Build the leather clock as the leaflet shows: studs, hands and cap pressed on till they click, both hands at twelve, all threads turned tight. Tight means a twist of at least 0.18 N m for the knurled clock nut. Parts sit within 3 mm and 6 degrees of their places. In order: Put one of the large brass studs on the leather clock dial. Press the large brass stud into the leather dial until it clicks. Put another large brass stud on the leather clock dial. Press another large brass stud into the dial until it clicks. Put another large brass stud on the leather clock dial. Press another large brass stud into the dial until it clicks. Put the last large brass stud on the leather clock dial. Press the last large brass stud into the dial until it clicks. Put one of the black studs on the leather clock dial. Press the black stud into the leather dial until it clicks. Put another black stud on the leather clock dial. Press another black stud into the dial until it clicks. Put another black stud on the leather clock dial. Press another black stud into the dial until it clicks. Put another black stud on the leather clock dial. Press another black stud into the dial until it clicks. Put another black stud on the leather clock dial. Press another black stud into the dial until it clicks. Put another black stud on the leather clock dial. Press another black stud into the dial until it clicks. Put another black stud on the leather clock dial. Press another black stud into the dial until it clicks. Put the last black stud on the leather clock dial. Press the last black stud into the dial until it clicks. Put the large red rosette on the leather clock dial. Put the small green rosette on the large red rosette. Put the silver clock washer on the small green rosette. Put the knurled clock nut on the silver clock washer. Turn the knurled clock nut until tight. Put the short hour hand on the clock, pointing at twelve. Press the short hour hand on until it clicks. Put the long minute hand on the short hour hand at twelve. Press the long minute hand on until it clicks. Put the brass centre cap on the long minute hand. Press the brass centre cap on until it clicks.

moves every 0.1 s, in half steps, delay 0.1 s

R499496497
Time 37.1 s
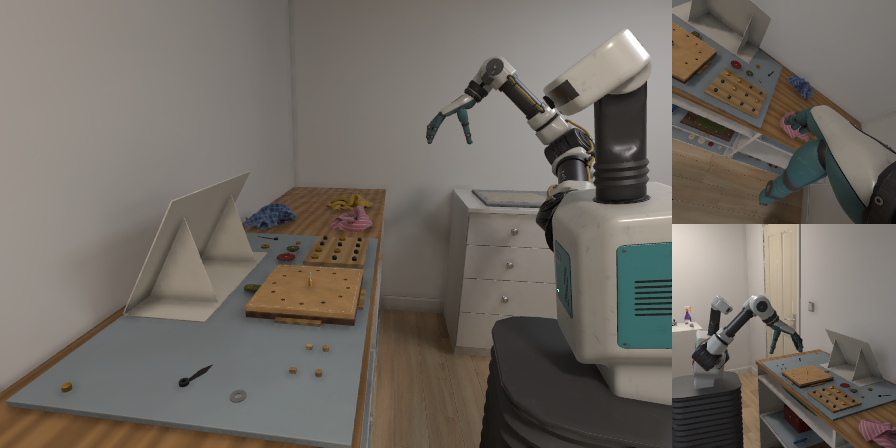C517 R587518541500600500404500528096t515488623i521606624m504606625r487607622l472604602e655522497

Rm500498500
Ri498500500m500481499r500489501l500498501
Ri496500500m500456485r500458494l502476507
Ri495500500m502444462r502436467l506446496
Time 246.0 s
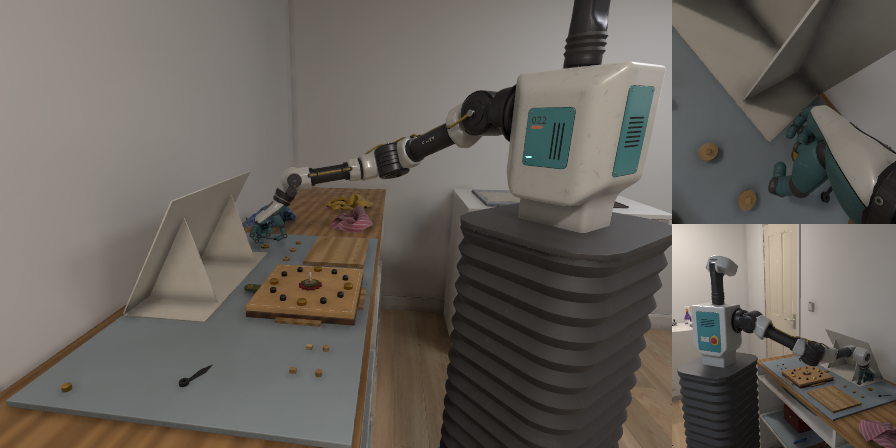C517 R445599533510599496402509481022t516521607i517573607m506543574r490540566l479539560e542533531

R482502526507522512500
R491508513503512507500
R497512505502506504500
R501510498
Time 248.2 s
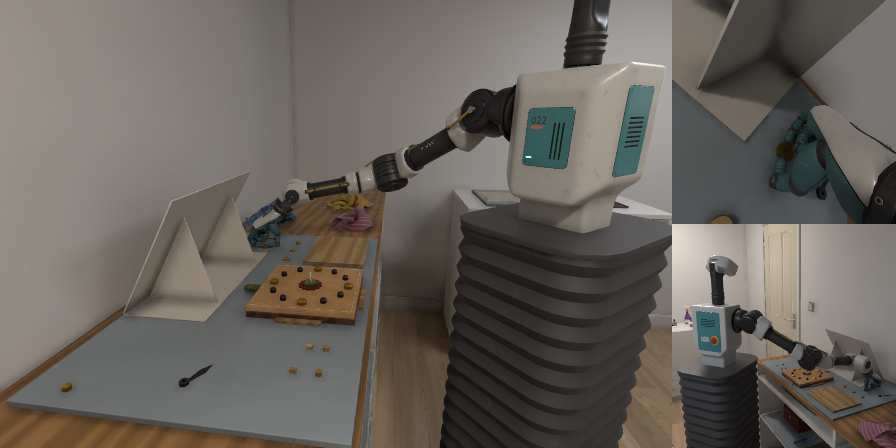C517 R439607540500600500400500497013t517526607i517565608m506543574r490540566l479539560e540540524

Rt500500499i500498499
Rt500502498i501496498m500500498r500500499l500500498
Rt500505498i501495497m500500497r500500497
Rm500500497l501500497
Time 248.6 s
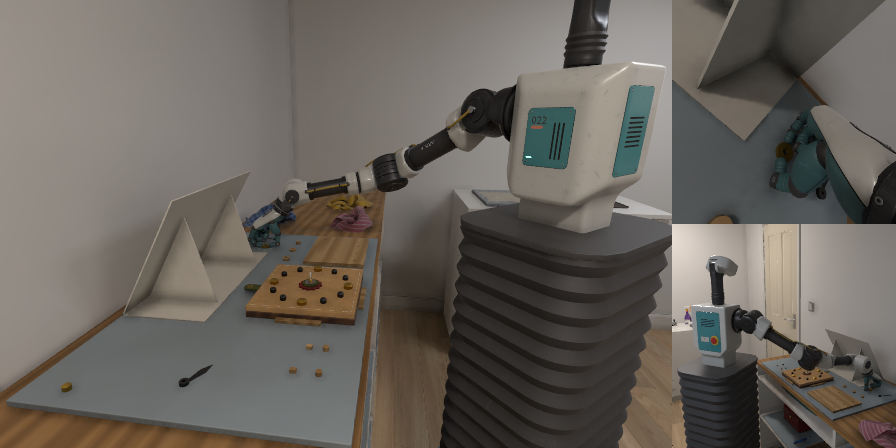C517 R439607540500600500400500497012t517526606i518564608m506543573r490540565l479539559e540540524

Rt501506498i501493498m500500497r500500497
Rm500500497r500500497l501500497
Rm500500497r500500497
Ri501493497m500500497r500500497l500500498
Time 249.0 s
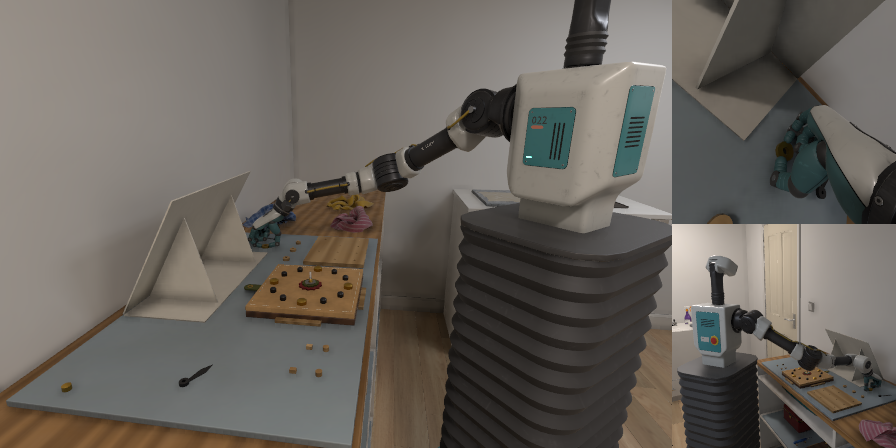C517 R439607540500600500400500497011t517527607i518564608m507544569r490540562l479539556e540540524

Rm500500497r500500497l500500498
hold
R503492499m500500497r500501498l500501498
R503490499
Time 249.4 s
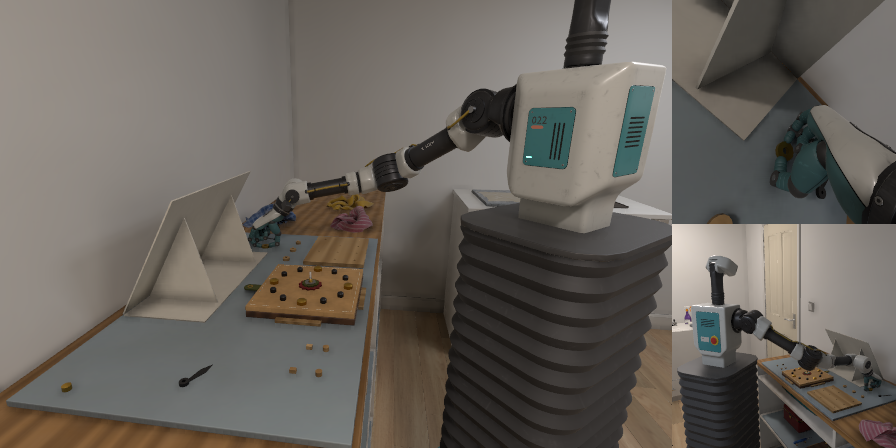C517 R439607540500600500400500497011t518528607i518564608m507544566r491540559l479540553e540540524

R504486498
R506476492501500498500m500501498r499501499l500501499
R509458487502498497500
R522454464503492492500
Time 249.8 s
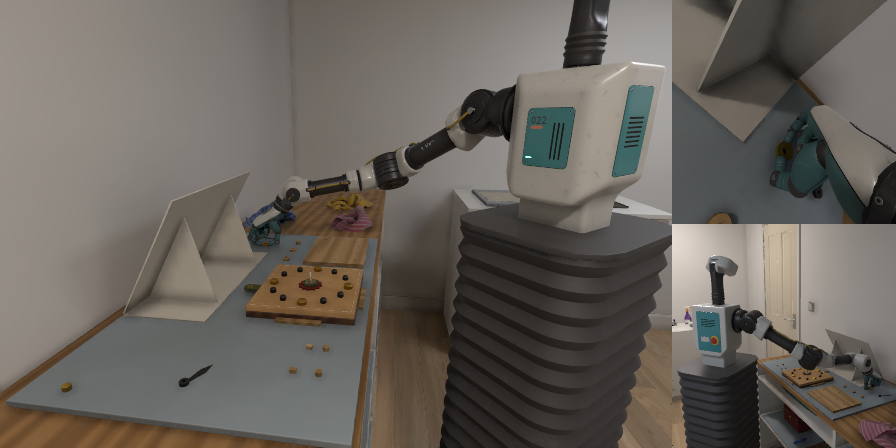C517 R439604540500600500400500497011t518528607i518564608m507544563r490541557l479541552e541539526

R541464429507482486500m500501500r500501499l500501499
R558484397510474482500
R563494383511472481500
R560496376510470485500
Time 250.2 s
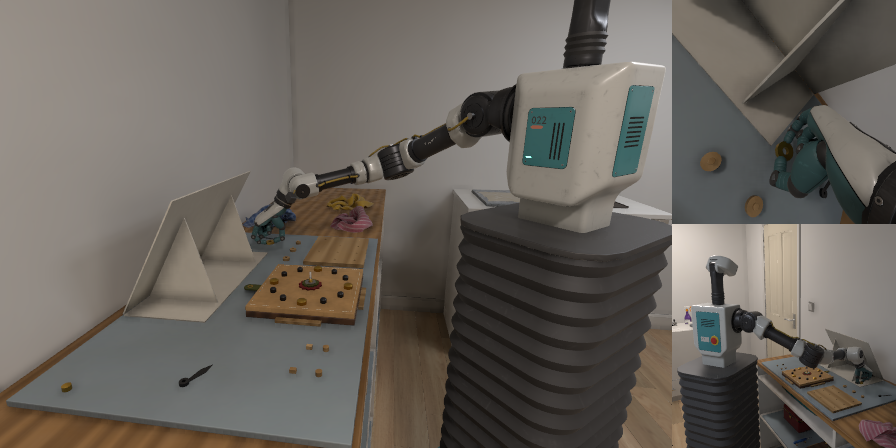C517 R447599526509599506402510484012t518528607i518564608m507545563r490542556l478542551e546533533

R553492372510466490500
R544484368508462496500
R529474368503456502500
R518468374499452504500
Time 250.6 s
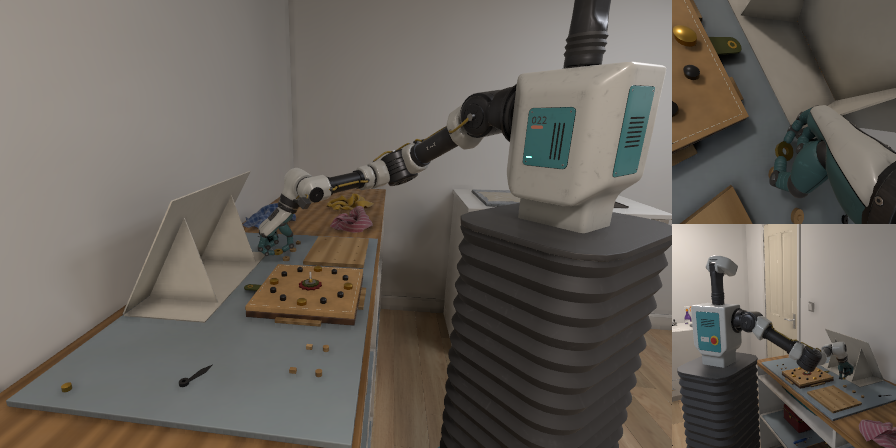C517 R457598501512598515409517463012t518528607i518564608m507545563r490542556l478542551e548537533

R513468388495448504500
R514472405492446502500
R520478421491446499500
R528484434491448496500
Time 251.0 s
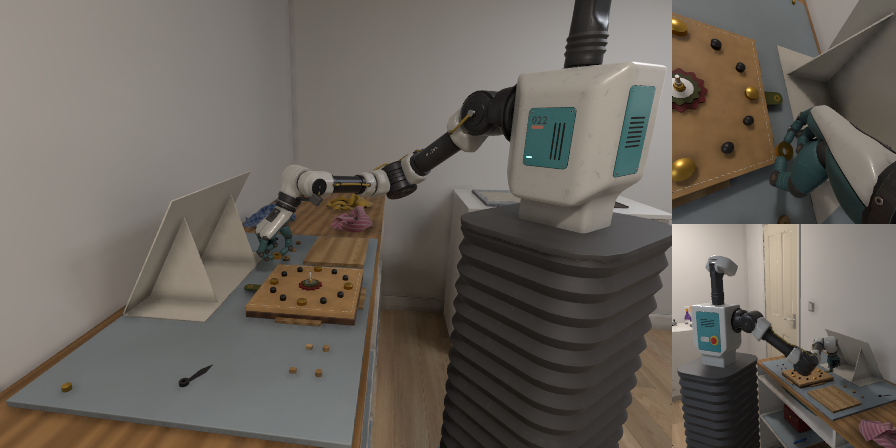C517 R459592480504599515427513433012t518528607i518564608m507545563r490542556l478542551e547546525

R535486442489448495500
R542488449489448495500
R545488451489446495500
R551488453489446495500
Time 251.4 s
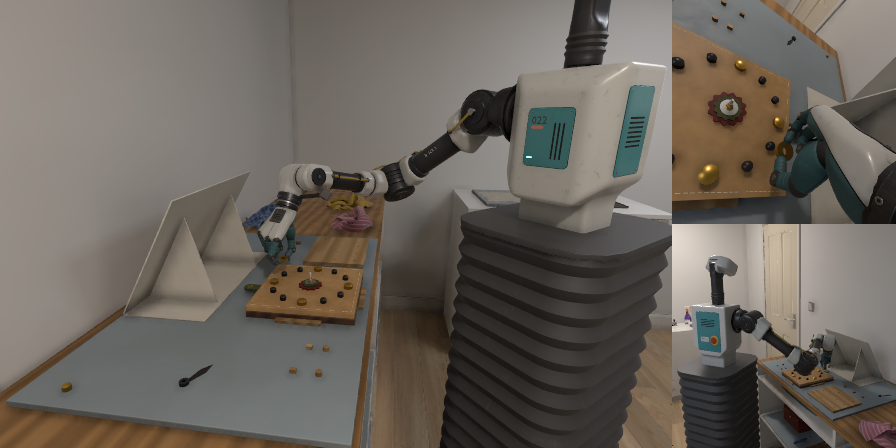C517 R466590469502599510456510411012t518528607i518564608m507545563r490542556l478542551e545547522

R553488454489446495500
R556486453489446498500
R555484455491448499500
R550484459493454500500
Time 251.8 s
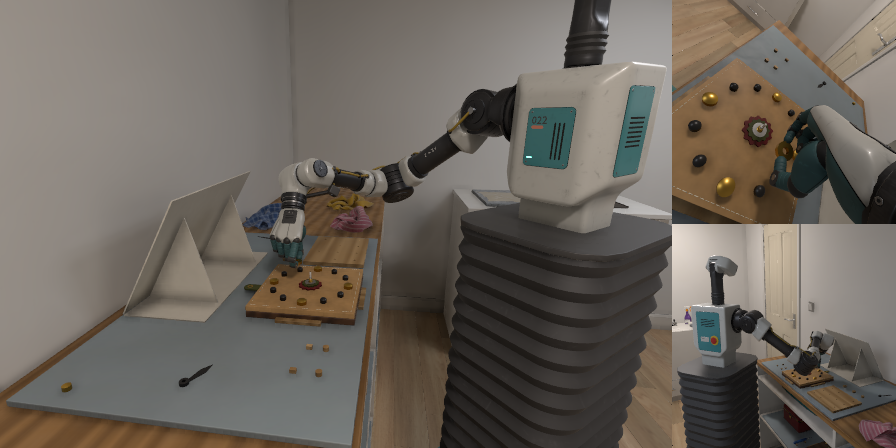C517 R476588460502600504491504400012t518528607i518564608m507545563r490542556l478542551e544548521

R541486465494460501500
R530492474496470502500
R521500483496480502500
R514508490499490502500
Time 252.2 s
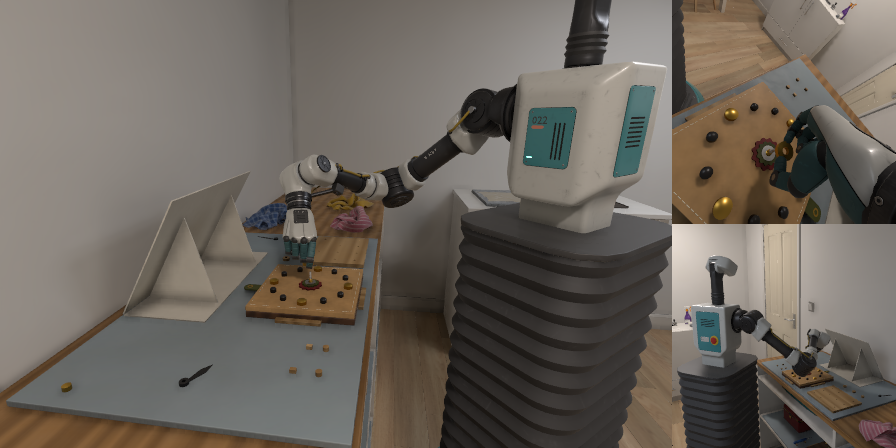C517 R483587454500600500516500401012t518528607i518564608m507545563r490542556l478542551e543550517

R506510495
R502508497
hold
hold
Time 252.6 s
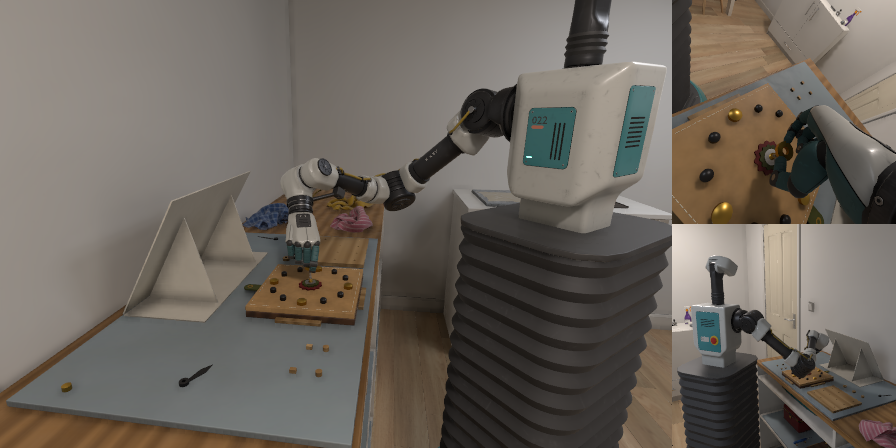C517 R484589453500600500519500402012t518528607i518564608m507545563r490542556l478542551e544552516

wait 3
R500498500t499505497r500501499
hold
R500498500
hold
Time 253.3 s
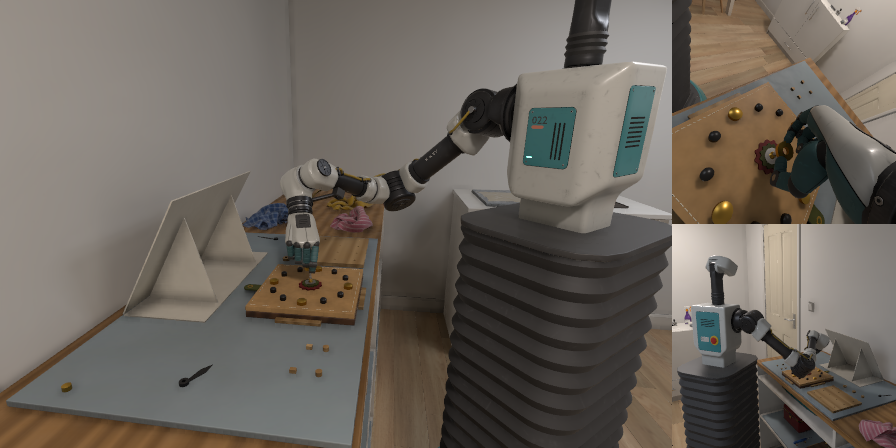C517 R484589453500600500519500402012t517528607i518564608m507545563r490543556l478542551e544553516

hold
R503508499
R504520498
R504528498
R501526498
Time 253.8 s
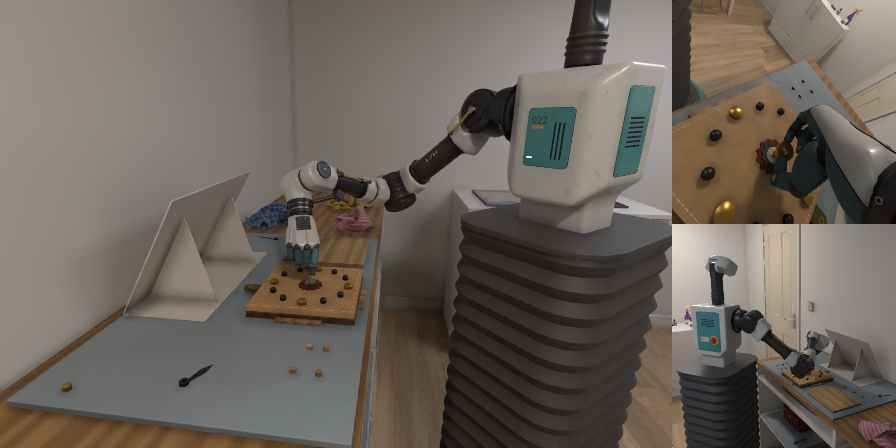C517 R484591453500600500519500402012t517528607i518564608m507545563r490543555l478542551e545554515

R501520498
R501514498
R501508498
hold
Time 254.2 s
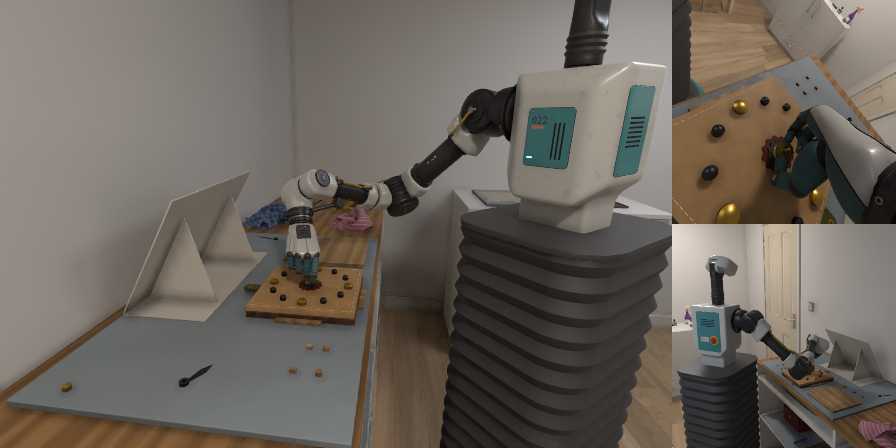C517 R484596453500600500519500402012t517528607i518564608m507545563r490543555l478542551e546556513

hold
R501498498500520500500
R501500498500544500500
R500500500500572500500
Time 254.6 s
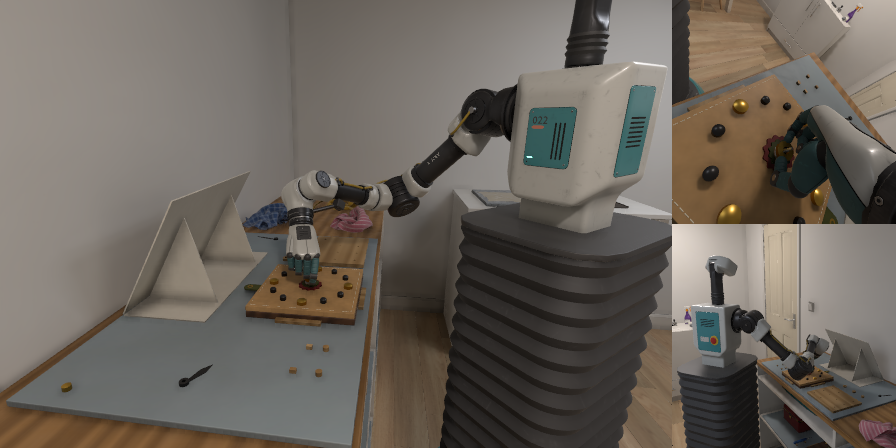C517 R484596453500600500515500401012t517528607i518564608m507545563r490543555l478542551e547556514

R500500500500590500500
R500500500500600500500
R498500499500602500500
R498500499500604500500
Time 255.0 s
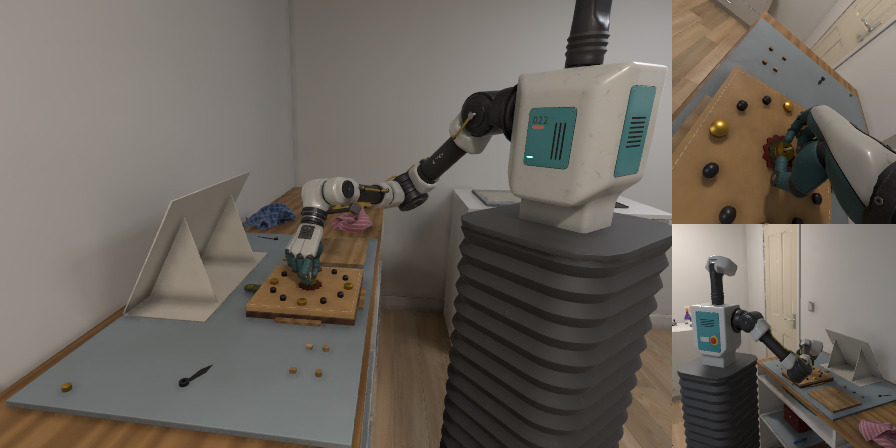C517 R484597453500600501462501408012t517528606i517565608m507545563r490543555l478542551e555555522

R498500499499608502500
R500500500499612502500
R499500502502612501500
R499500502503612499500
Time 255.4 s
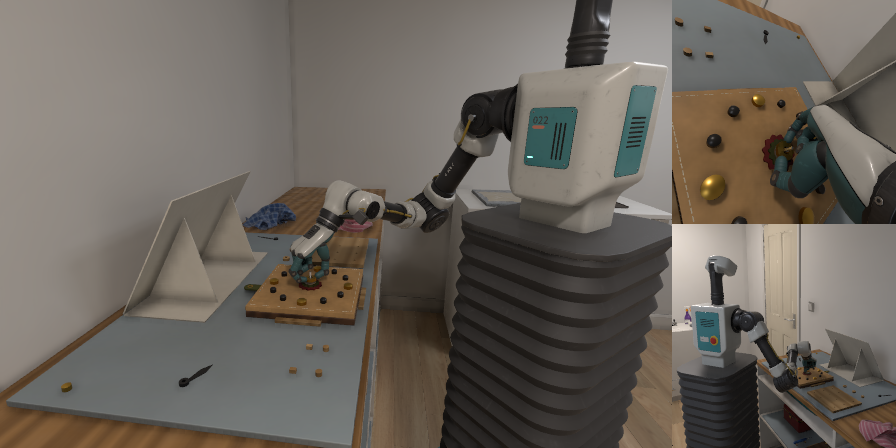C517 R484597453500600499411499455012t517528606i517565608m507545563r490543555l478542551e569570509

R500500500501612498500
R500500500500612500500
R500500500502612501500
R502500501503612499500
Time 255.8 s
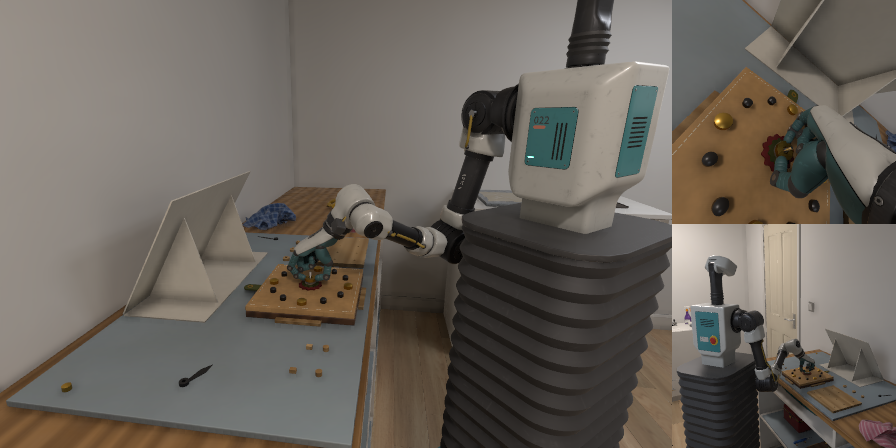C517 R484597453500600499404500527012t517528607i518564608m507545563r490543555l478542551e575580477

R502500501501610498500
R502498501501596498500
R502498501502574501500
R502498501502546501500
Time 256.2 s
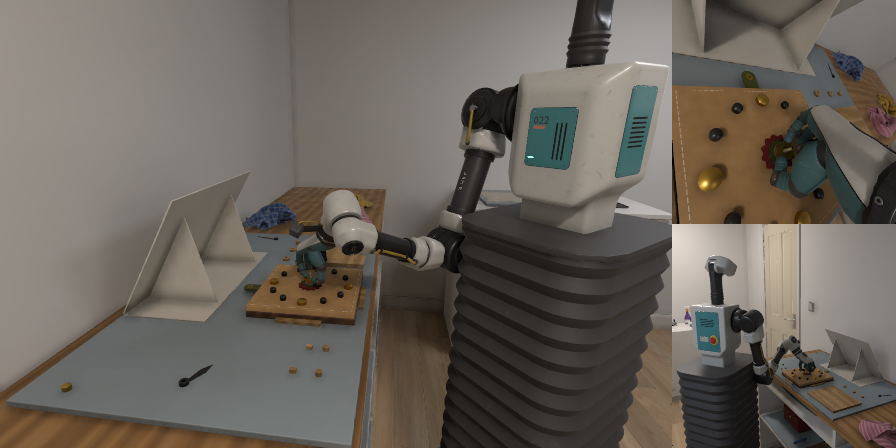C517 R484597453500600499446501584012t517528607i518564608m507545563r490543555l478542551e567578459

hold
R502498501501506498500
hold
hold
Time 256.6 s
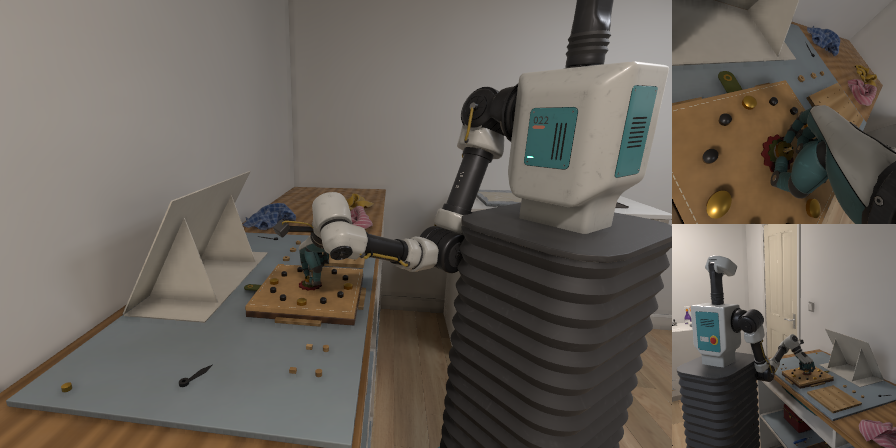C517 R484597453500600500464500593012t517528607i518564608m507545563r490543555l478542551e564576456

Rt501503499i501495498
Rt500501500i500499500
Rt500498500i500502500
Rt499496500i499504500
Rt499494500i499507500m500500501r500500501l500500501
Rt499495500m500499505r500498504l500498504
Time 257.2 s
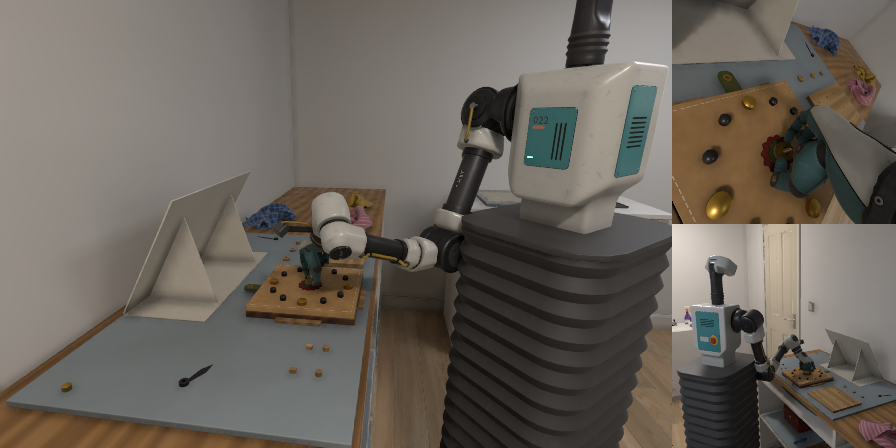C517 R484597454500600500464500593015t517526607i517566608m507545563r490543555l478542551e564576456

Rt501498500i500503500m500498507r500497505l500499503
Rm500498508r500498506l500499504
Rt501501500m500500506
R501494498m500500504r500500502l501498504
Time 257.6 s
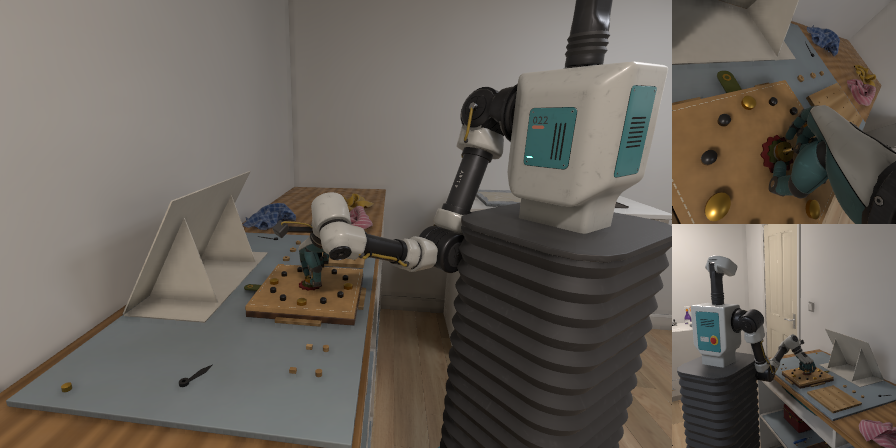C517 R484597454500600500464500593020t517522607i517571608m507543570r490540560l478541554e564576456

R501494498500494500500r500500502
R501494498500474500500r500500502l501499503
R502496501500446500500m500500501r500500502
R502496501499414502500r500500502
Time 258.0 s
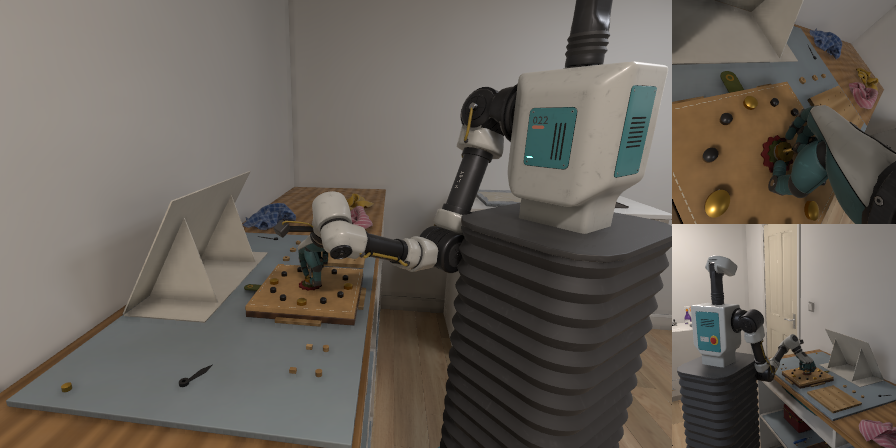C517 R484597454500600500458500591020t517522607i517571608m507543574r490540564l479539558e564577457

R502498501499392502500
R502496501500382500500
R500496500500378500500
R499496497499380502500
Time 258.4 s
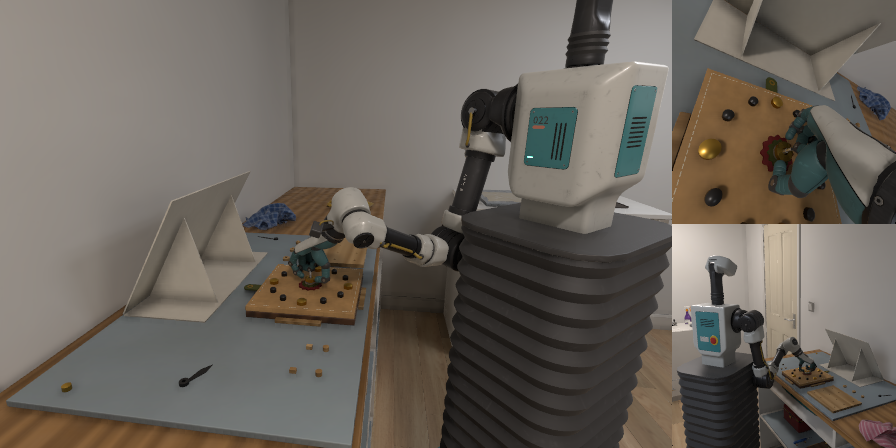C517 R484597454500600500411500546020t517522607i517571608m506543574r490540566l479539559e573580471

R499496497499384502500
R501496496500386500500
R501496496498388499500
R502496494498390499500
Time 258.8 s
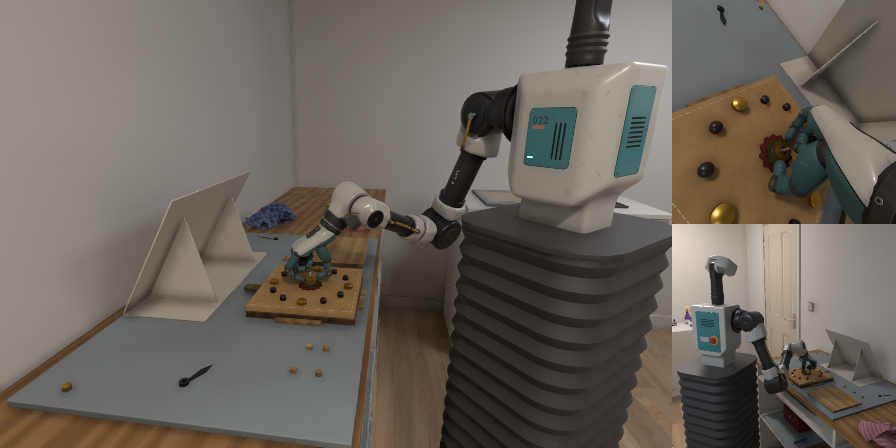C517 R483596454499600501405500469020t517522607i517571608m506543574r490540566l479539559e571574502

R502496497498394499500
R501496496498396499500
R499496497499400497500
R499496497499398497500
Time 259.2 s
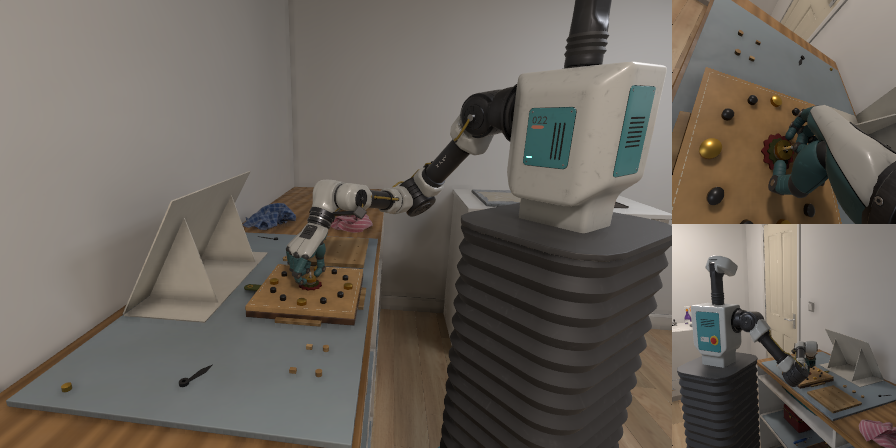C517 R484597453499600501451501413020t517522607i517571608m506543574r490540566l479539559e558556522

R499496497498396499500
R499496497498394499500t500505500i500494500
R502498497498408499500
R502498497499428497500
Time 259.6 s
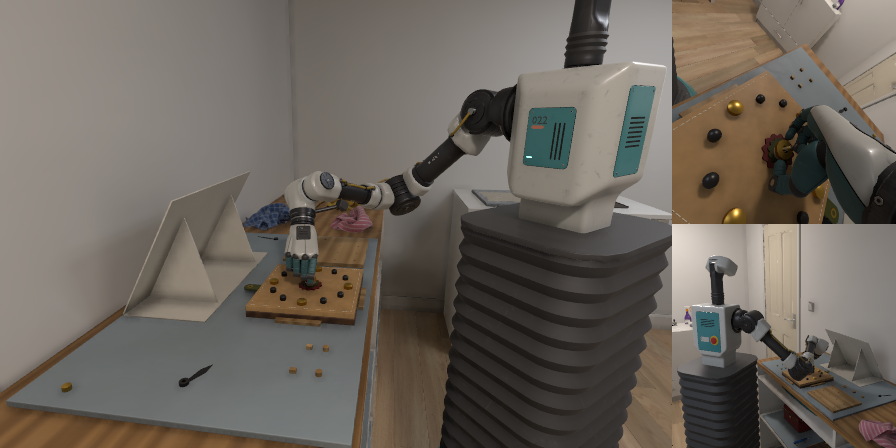C517 R483597453499600501517501402019t517523607i517570608m506543574r490540566l479539559e546556513

R504498498501458498500i501494500
Rt500499500
Rt500499499i501498499
R502498501500504500500t500502498i501497497m500500497r500500498l500500498
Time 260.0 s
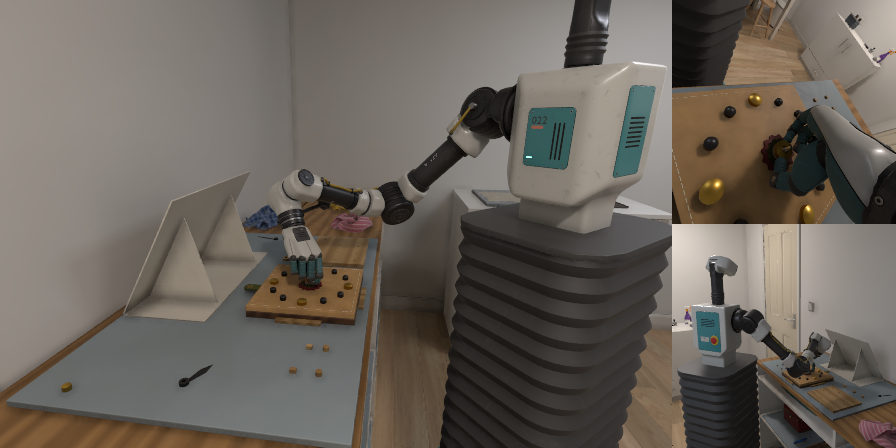C517 R484597453500600500549500413012t517526607i518564609m507543574r490540566l479539559e541559502

R501498503500522500500t500505497i501495496r500500497
R501498503500546500500t500505498m500500497l501500497
R502496501502576501500t501505499i501493498m500500497r500500497
R502496501502600501500m500500497r500500497l501501498
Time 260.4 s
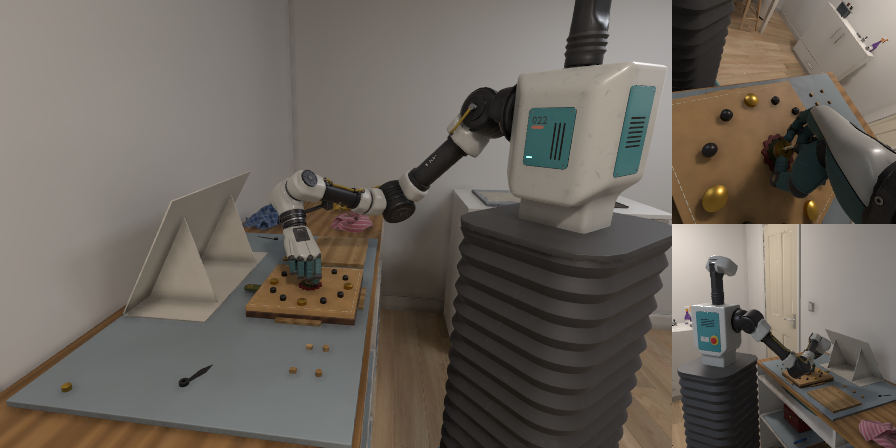C517 R483597453500600500541500409011t517528606i518565608m507543572r490540563l479539558e543558507

R502498501499608502500m500500497l500500498
R502498501499606502500i501492497m500500497r500500497l500500498
R503498499499604502500m500500497l500500498
R503498499499604502500
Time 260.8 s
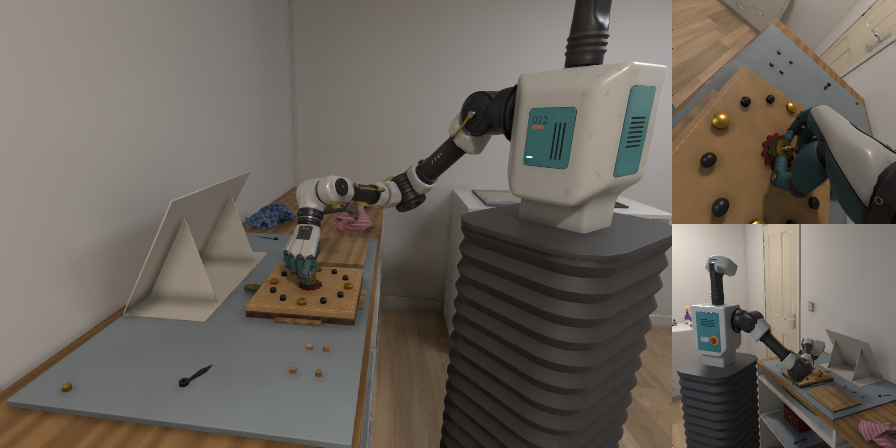C517 R483597453500600501479501402011t517528606i518565608m507543568r491540561l479540555e553555521

R501498498499604502500t500504498m500500497r499501498l500501498
R501498498499606502500
R501498498499608502500
R501498498500614500500m500501498r500501499l500501499
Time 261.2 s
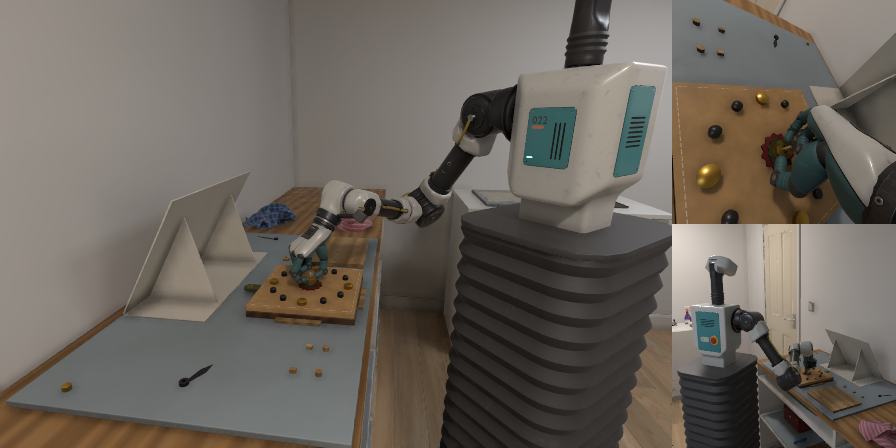C517 R483597454500600500416500446011t517528606i518565608m507544564r490540558l479540552e566567513

R501498498502620501500
R501498498502620501500
R502498497502620501500m500501500r500501499
R499500497502620501500
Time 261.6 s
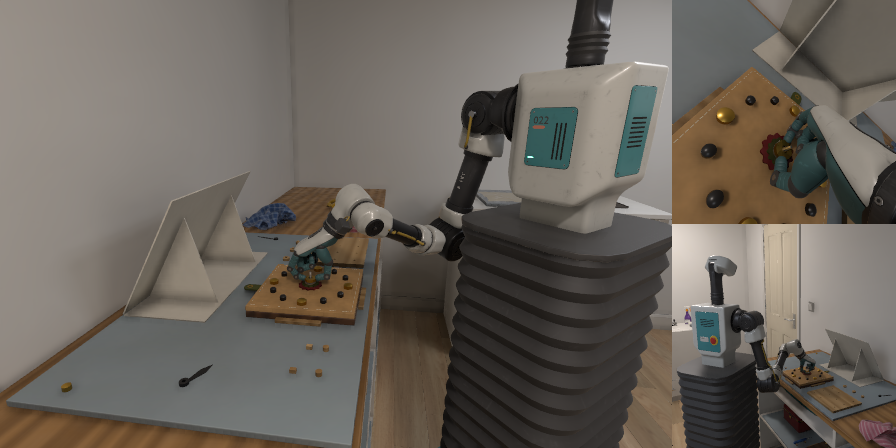C517 R484597454500600500402500520011t517528607i518564608m507545562r490541557l478541552e575580480

R499498497503616499500
R499498497502594501500
R499498497502570501500
R499498497500538500500
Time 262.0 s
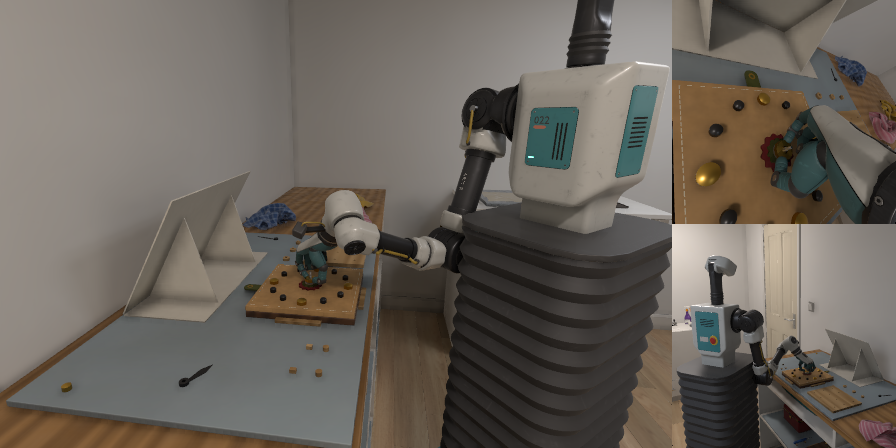C517 R484597454500600500442500581012t516528607i518564608m507545563r490542556l478541551e568578460

R498498499500516500500
hold
hold
Rt502503499i501495498r500501500
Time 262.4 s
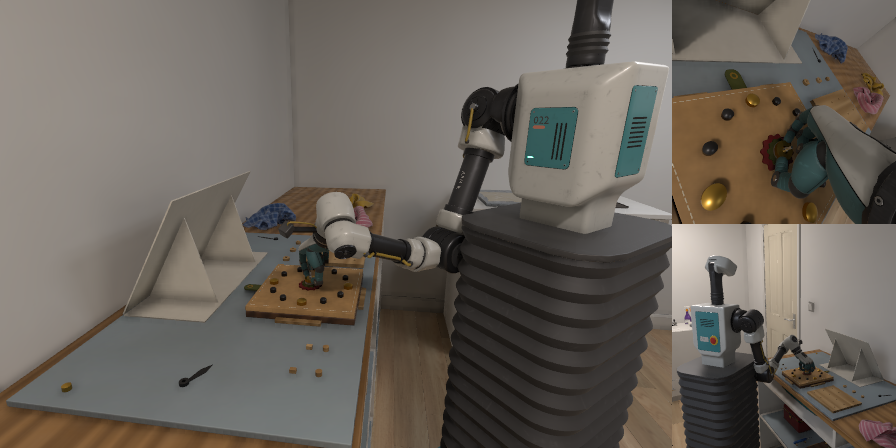C517 R484597454500600500456500590012t516528607i518564608m507545563r490542556l478541551e565577458

Rt500501500i500498500r500501500
Rt500499500i500501500r500499500
Rt500496500i500504500r500499500
Rt499494500i499507499m500500501
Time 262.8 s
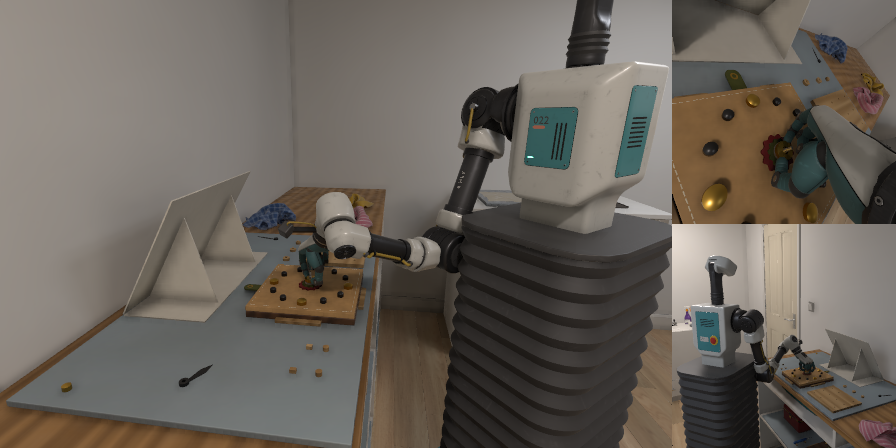C517 R484597454500600500456500590013t516527607i518565609m507545563r490542556l478541551e565577458

Rt500494500m500499505r500498503l500499504
Rt501497499m500499506r500499506l500499503
Rt502501500i500501500m500500506r500499505l501497504
Rt501502500m500500506l501498503
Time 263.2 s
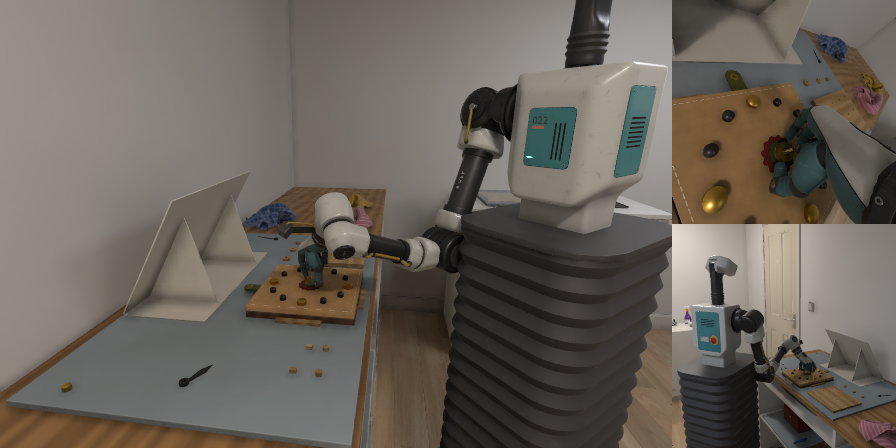C517 R484597454500600500456500590022t516521606i517571608m507544568r490540560l478540554e565577458

R504494498m500499505r500500502l501499503
R503494499500496500500r500500502
R501494498500476500500r500500502l500500502
R500496500500448500500m500500501r500500502
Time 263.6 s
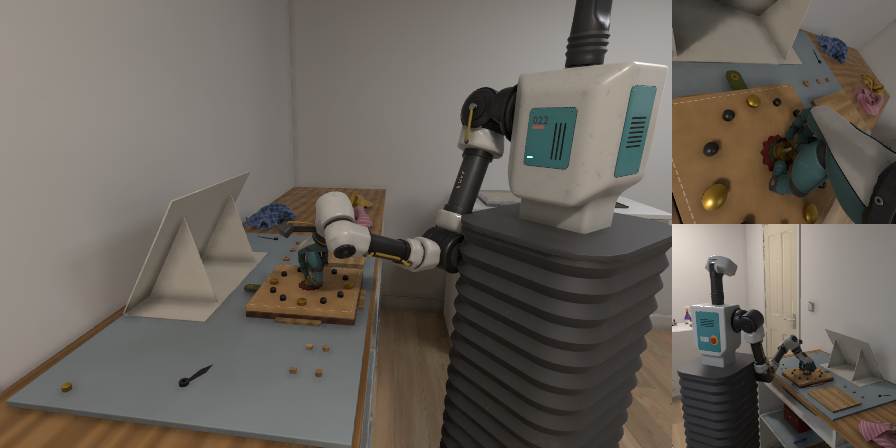C517 R484597454500600500454500589019t517523607i517571608m507543573r490540563l479539558e565577457

R502496501500416500500r500500502l500500502
R502496501500394500500
R502496501500382500500
R500496500499378502500
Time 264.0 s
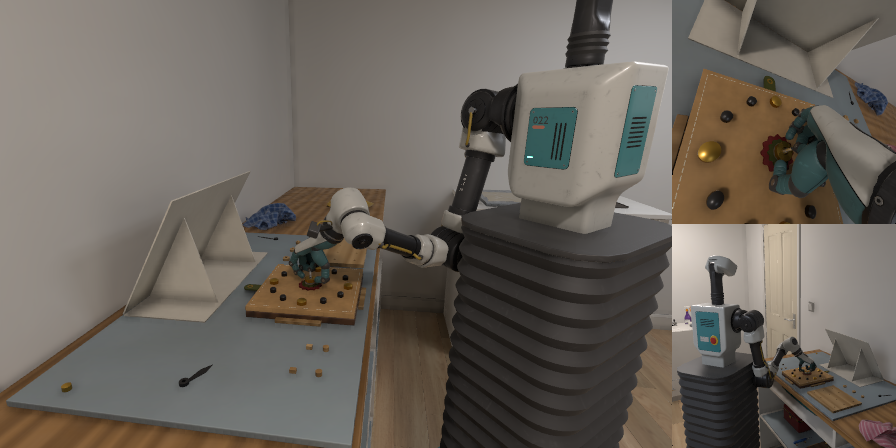C517 R484597454501600500413501549019t517523607i517571608m507543574r490540565l479539560e572580467

R499496497499380502500
R501496496499384502500
R501496496500386500500
R502496497498388499500
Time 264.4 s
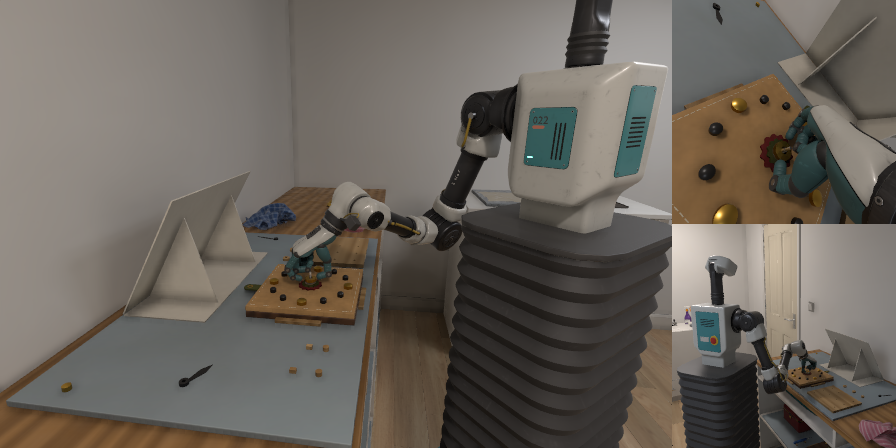C517 R483597454500600501404500471019t517523607i517571608m507543574r490540566l479539560e572576496

R502496497498392499500
R501498498498396499500
R499496497498398499500
R498496496498398499500
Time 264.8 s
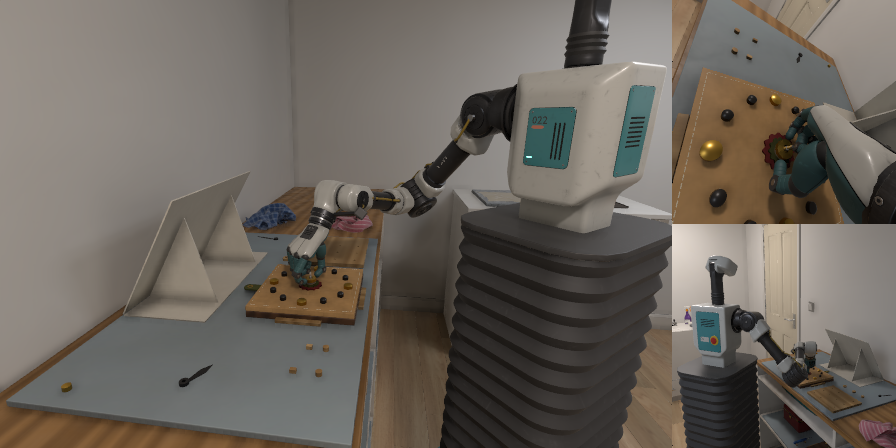C517 R484597454499600501448501415019t517523607i517571608m507543574r490540566l479539560e560559521

R498496496499398497500
R499496497499394497500
R499496497498390499500t501505500i501495500
R502496497498402499500
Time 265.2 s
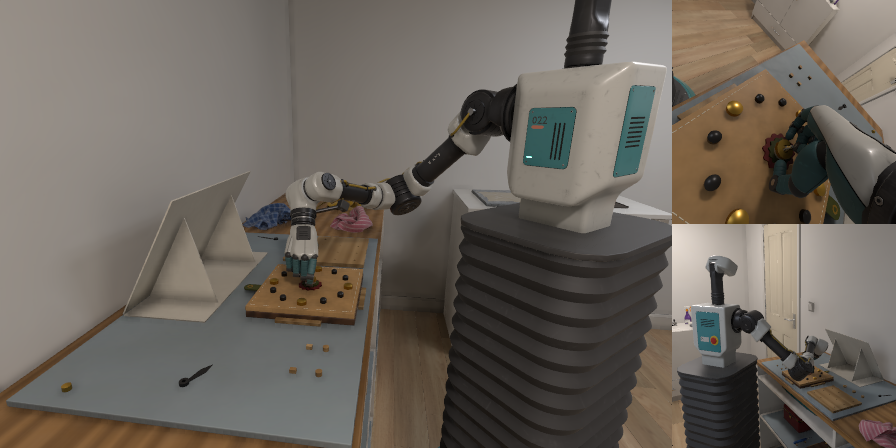C517 R483597453500600501515501401019t517523607i517571608m507543574r490540566l479539560e548556516

R502498497499424497500i500495500
R504498498501454498500i500495500
R503498499i500499500
Rt499499499i500498499
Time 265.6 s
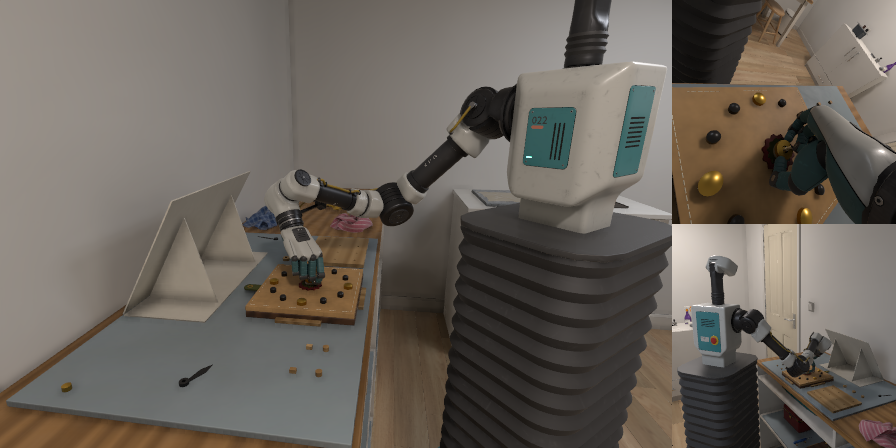C517 R484597453500600500557500418012t518527607i517566608m507543574r490540566l479539560e540559500

R502498501500504500500t499502498i500497498m500500498r500501498l500501498
R502498501500520500500t500504498i501494497m500500497r500500497l501500497
R502498501502544501500m500500497l501500497
R502498501502576501500t500505499i501493498m500500497r500500497l501501497
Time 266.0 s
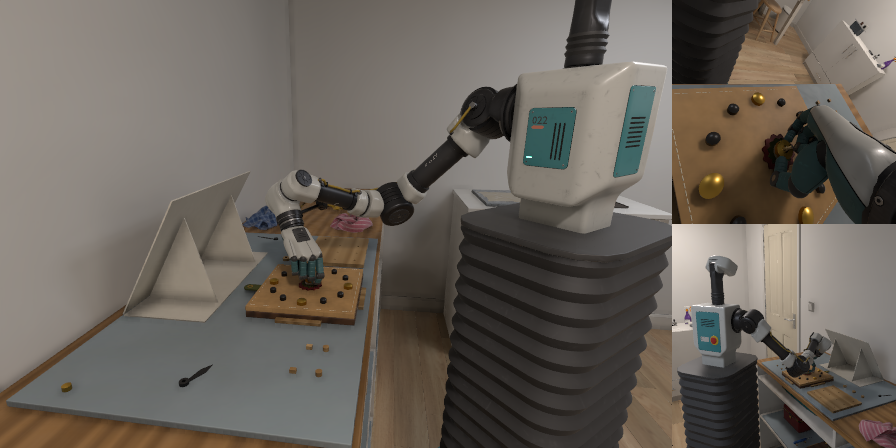C517 R483597453500600500550500413011t517528606i518565607m507544572r490540563l479539558e540559501

R501496503500600500500m500500497r500500497l501500497
R501496503500610500500m500500497
R502498501499606502500t501505498m500500497r500500497l500500498
R500498500499604502500m500500497l500500498
